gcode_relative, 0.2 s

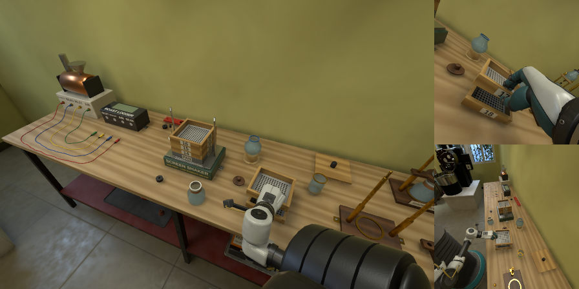R 244 -484 105, 13 -44 -89, 27 -84 46, 9, tips 15 34 124, 24 58 125, 6 58 126, -10 42 56, -22 42 51. Base. Head -42 40. Camera 57 -62 730, 56 -51 -65, -67 -74 0

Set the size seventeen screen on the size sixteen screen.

G91 G1 X18.0 Y-0.1 Z30.3 A-0.3 B0.0 C0.0 S0.0
